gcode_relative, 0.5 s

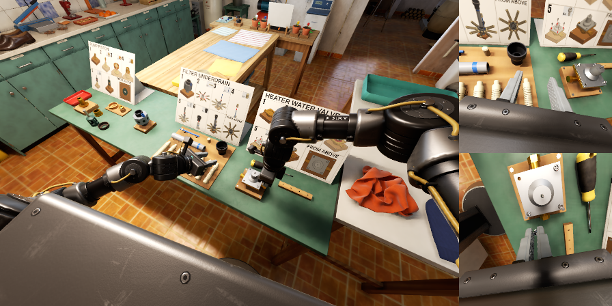R 470 -7 114, 0 0 -100, 99 -17 0, 8. L 494 237 130, 74 -36 -57, -44 -90 0, 46. Base. Camera 121 24 706, 58 20 -79, 32 -95 0

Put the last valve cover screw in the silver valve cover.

T1 G91 G1 X5.7 Y79.1 Z-11.1 A0.0 B0.0 C0.0 S0.0
